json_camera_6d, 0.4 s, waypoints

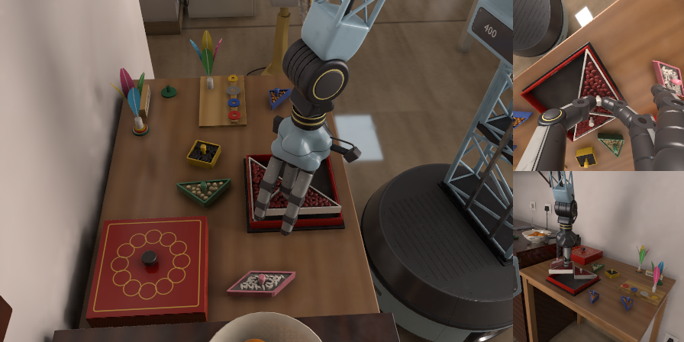R 84 32 934, -3 69 72, -54 60 -59, 6, tips 0 -15 176, 30 98 175, 0 14 178, -30 96 176. Base. Camera 818, 0 -65 -76
{"arm": {"position": [0.084, 0.032, 0.934], "rotation": [0.843, 0.407, -0.351, -0.537, 0.601, -0.592], "gripper": 0.006, "thumb": [0.000, -0.015, 0.176], "index": [0.030, 0.098, 0.175], "middle": [0.000, 0.014, 0.178], "ring": [-0.030, 0.096, 0.176]}, "base": [0.000, 0.000, 0.000]}

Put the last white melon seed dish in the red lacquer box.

{"arm": {"position": [0.085, 0.037, 0.940], "rotation": [0.845, 0.406, -0.348, -0.533, 0.603, -0.593], "gripper": 0.000, "thumb": [0.000, -0.002, 0.170], "index": [0.030, 0.098, 0.176], "middle": [0.000, -0.006, 0.169], "ring": [-0.030, 0.096, 0.176]}, "base": [0.000, 0.000, 0.000]}
